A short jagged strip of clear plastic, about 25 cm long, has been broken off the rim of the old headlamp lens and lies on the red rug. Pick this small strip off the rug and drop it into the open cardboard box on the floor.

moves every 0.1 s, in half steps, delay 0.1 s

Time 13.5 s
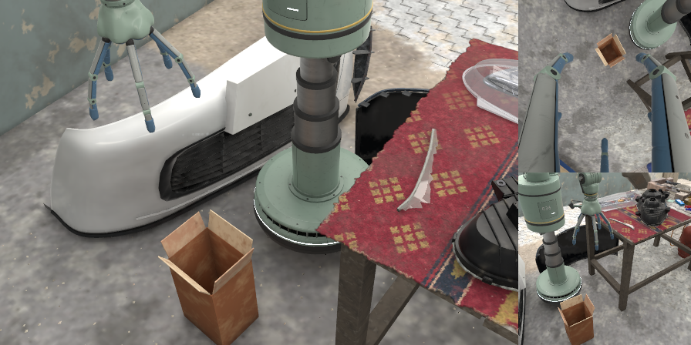C545 R434660470500600500578500437182t500400692i595469692m559581692r441581692l405469692e460562511

hold
Ri504499499l496499499
Ri515495493l485495493
Ri527491486l473491486
Ri530490483l470490483
Ri526491482l474491482
Ri518494486l482494486
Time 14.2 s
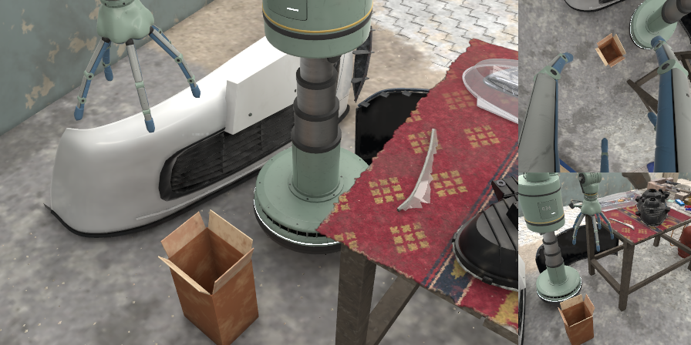C545 R434660470500600500578500437182t500400691i625459676m559581692r441581692l375459676e460562511

Ri510497492l490497492
hold
hold
R510500500t500506500m497495500r503495500
R524502498t500512500m493491500r507491500
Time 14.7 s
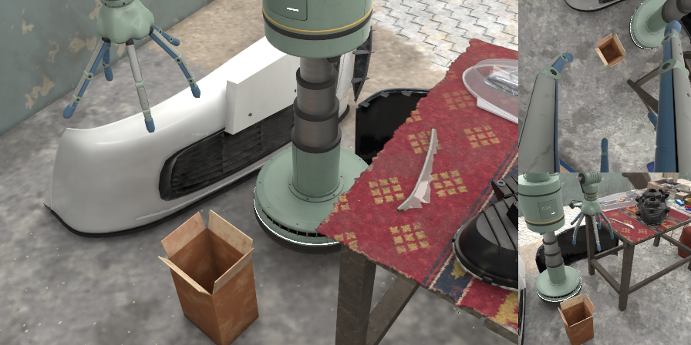C545 R434660470500600500578500437182t500400692i637455667m559581692r441581692l363455667e460562511

R545504493500498500500t500512500m493491500r507491500
R564506494t500509500m494491500r506491500
R580508491500496500500t500506500m494491500r506491500
R595510487500494500500t500505500m494491500r506491500
R604510486501494498500t500505500m494491500r506491500
